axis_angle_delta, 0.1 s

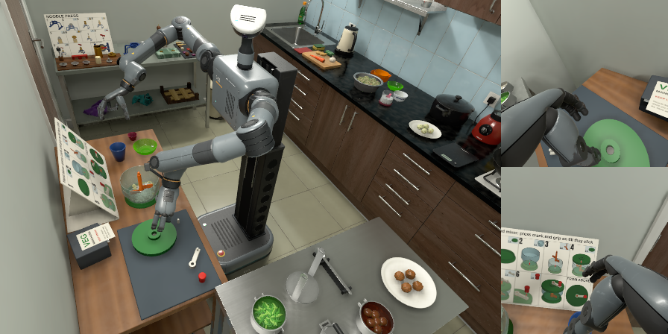R 529 -279 1054, 16 45 -88, 95 -32 1, 90, tips 17 -7 124, 28 100 125, 6 100 125, -13 40 66. L 525 276 962, 20 -20 -96, -38 -92 11, 60, tips 17 -8 123, 27 -84 124, 6 -85 124, -13 -40 67. Base. Camera 697 1022 1892, -45 -60 -66, -86 50 12

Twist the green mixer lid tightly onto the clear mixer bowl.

right position: 0.0 0.0 -0.1; rotation: 0.96 0.24 -0.11 0.2; gripper: 9.0; thumb: 0.0 -0.1 0.0; index: 0.0 0.0 0.0; middle: 0.0 0.0 0.0; ring: 0.0 0.0 -0.1
left position: 0.2 -0.5 -1.2; rotation: 0.12 0.30 0.95 9.0; gripper: 6.0; thumb: -0.1 0.0 0.0; index: 0.0 0.0 0.0; middle: 0.0 0.0 0.0; ring: 0.0 0.0 0.0
base: 0.0 0.0 0.0
